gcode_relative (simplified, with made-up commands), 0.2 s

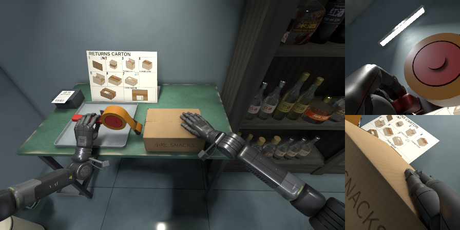R 549 -58 806, 37 27 -89, 72 52 46, 28, tips 50 105 74, 27 143 97, 5 153 102, -17 145 98, -40 123 85. L 561 376 877, 100 -1 -6, -6 7 -100, 16, tips 15 -30 124, 20 -60 125, 4 -61 125, -13 -62 121, -26 -62 108. Base. Head 3 41. Camera 104 7 1364, 72 4 -69, 6 -100 0

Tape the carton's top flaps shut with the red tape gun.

T1 G91 G1 X0.0 Y0.0 Z0.0 A0.0 B0.0 C0.0 S12.8
T1 M100 (ring) 0.0 0.2 -0.9
T2 G91 G1 X-0.2 Y-3.8 Z0.7 A-1.1 B-0.6 C0.0 S0.6
